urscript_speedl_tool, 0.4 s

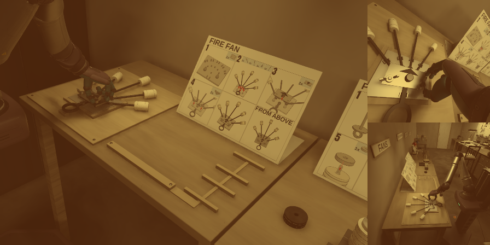R -258 558 1024, 0 100 0, 87 0 49, 35, tips 11 23 123, 24 73 125, 6 73 125, -10 40 66, -21 39 59. Base. Camera 612, 4 53 85, 100 -7 0

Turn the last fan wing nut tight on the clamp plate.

speedl(in_tool([0.044, 0.070, 0.002, 0.00, 0.00, -0.11]), a=5)
rq_move(150)
set_thumb([0.005, -0.008, 0.002])
set_index([0.000, 0.000, 0.000])
set_middle([0.000, 0.000, 0.000])
set_ring([0.000, 0.000, 0.000])
set_little([0.000, 0.000, 0.000])
set_base([0.000, 0.000, 0.000])
